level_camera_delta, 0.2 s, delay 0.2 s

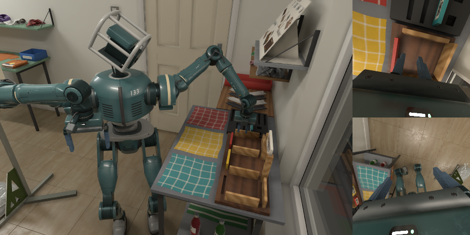R -294 528 660, 0 100 0, -99 0 -17, 110. L 389 761 1111, 5 98 18, 96 0 -29, 31. Base. Camera 1629, 1 52 85, 100 -2 0

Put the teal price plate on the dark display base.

R500500500 L545504557500500499500 B500500500
